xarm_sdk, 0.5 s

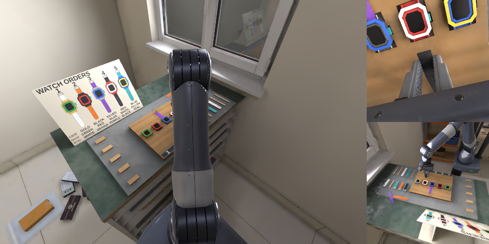R 461 -332 935, 0 1 -100, 4 -100 -1, 19. Base. Head -43 46. Camera -1 97 1530, 50 -48 -72, -69 -73 0
arm.set_servo_cartesian([461.1, -332.2, 934.6, -179.6, 0.1, 2.0])
arm.set_gripper_position(146)
base.move(0.0, 0.0, 0.0)
head.move(-43.5, 46.3)

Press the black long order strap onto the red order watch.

arm.set_servo_cartesian([475.1, -331.0, 914.5, -179.6, -0.1, 2.0])
arm.set_gripper_position(84)
